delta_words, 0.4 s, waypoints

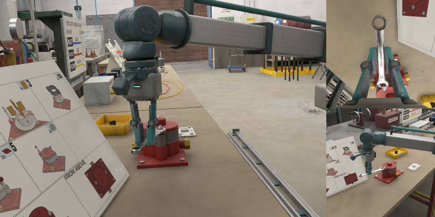R -48 203 726, 0 100 0, -95 0 30, 12. Base. Camera 302, -1 20 98, 100 5 0

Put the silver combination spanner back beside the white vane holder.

R right 6 up 46 away 26 tipnear 1 ccw 4 tipleft 2 close 12 B500500500
